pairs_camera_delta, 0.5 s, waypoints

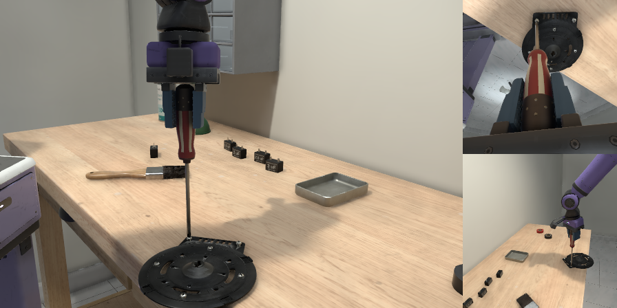R -65 -49 612, -1 99 12, 100 2 -5, 27. Camera 331, 1 -96 -29

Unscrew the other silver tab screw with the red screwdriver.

position x=+5 y=+2 z=+4 rotation rx=+0.6 ry=-58.1 rz=-17.5 grip=-10
